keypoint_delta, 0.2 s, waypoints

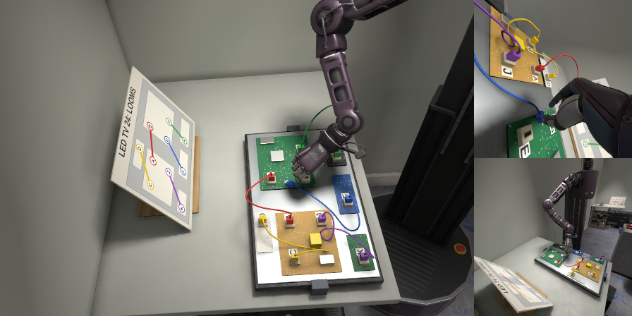R 122 935 677, -33 94 13, -71 -15 -69, 9, tips 13 24 105, 13 55 106, 5 37 62, -8 34 55, -18 33 50. Base. Camera 1040, -5 78 63, 100 6 0

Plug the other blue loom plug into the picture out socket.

R498504490494492521493494521t500500500i500500500m500500500r500500500l500500500 B500500500
